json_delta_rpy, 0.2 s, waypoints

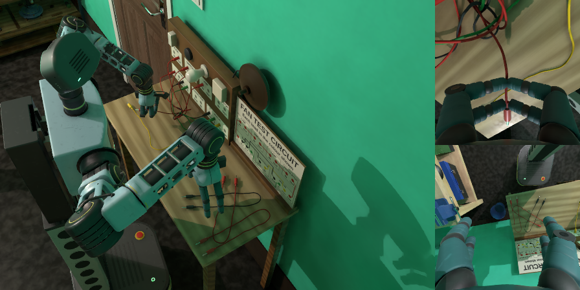R 315 -354 436, 0 0 -100, 0 100 0, 112, tips 19 -66 131, 19 66 131, -19 66 131, -19 -66 131. L 321 322 69, 7 0 -100, -50 -87 -4, 0, tips 19 6 110, 19 -7 110, -19 -9 109, -19 9 109. Base. Camera 103 -936 1382, 24 59 -77, 93 -37 2

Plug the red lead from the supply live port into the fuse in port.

{"right": {"position": {"x": -0.2, "y": -0.8, "z": -0.1}, "rotation": {"roll": 0.1, "pitch": 0.0, "yaw": 0.0}}, "left": {"position": {"x": 11.8, "y": 30.5, "z": 27.5}, "rotation": {"roll": 2.2, "pitch": 0.5, "yaw": -27.3}, "thumb": {"thumb_x": 0.0, "thumb_y": -3.3, "thumb_z": -2.8}, "index": {"index_x": 0.0, "index_y": 5.8, "index_z": -4.0}, "middle": {"middle_x": 0.0, "middle_y": 4.0, "middle_z": -2.6}, "ring": {"ring_x": 0.0, "ring_y": -2.5, "ring_z": -2.6}}}
